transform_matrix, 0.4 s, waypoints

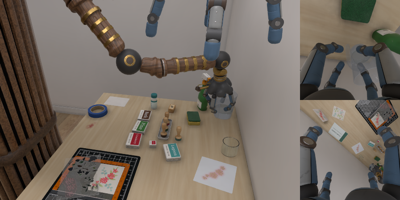R 673 -273 642, 0 0 -100, 0 100 0, 195, tips 0 -110 179, 109 0 179, 0 109 179, -109 0 179. L 793 385 109, 11 22 -97, -90 44 0, 58, tips 0 38 179, 39 0 179, 0 -40 179, -47 0 180. Camera 653 -713 741, -18 85 -49, 98 20 0
right matrix: -1.000 0.001 -0.003 0.673 0.001 1.000 -0.001 -0.273 0.003 -0.001 -1.000 0.642; gripper: 0.195; thumb: 0.000 -0.110 0.179; index: 0.109 0.000 0.179; middle: 0.000 0.109 0.179; ring: -0.109 0.000 0.179
left matrix: -0.425 -0.899 0.108 0.793 -0.872 0.438 0.219 0.385 -0.244 -0.002 -0.970 0.109; gripper: 0.058; thumb: 0.000 0.038 0.179; index: 0.039 0.000 0.179; middle: 0.000 -0.040 0.179; ring: -0.047 0.000 0.180

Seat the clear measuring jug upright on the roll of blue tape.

right matrix: -1.000 0.001 -0.002 0.673 0.001 1.000 -0.002 -0.273 0.002 -0.002 -1.000 0.642
left matrix: -0.432 -0.895 0.106 0.793 -0.869 0.445 0.215 0.384 -0.239 0.001 -0.971 0.110; gripper: 0.043; thumb: 0.000 0.030 0.179; index: 0.032 0.000 0.179; middle: 0.000 -0.032 0.179; ring: -0.045 0.000 0.179
